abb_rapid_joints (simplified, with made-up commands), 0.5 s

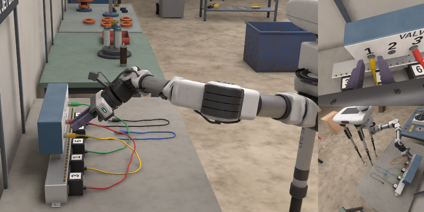R joints -17 105 97 99 129 65 -81, 851 -324 172, 77 -20 -61, -26 -97 0, 28. Torso joints 584. Base. Camera 1155 1042 760, -36 -86 -35, -93 38 3
MoveAbsJ [-16.8,105.1,96.7,98.7,128.5,65.0,-81.3], v10, fine, tool0;
g_MoveTo 28.3;
Set_torso [583.9];
Set_base [0.0,0.0,0.0];

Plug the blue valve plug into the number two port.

MoveAbsJ [-12.4,107.4,90.0,105.6,125.8,76.7,-85.5], v300, fine, tool0;
Set_torso [584.9];
Set_base [0.2,-0.1,0.0];
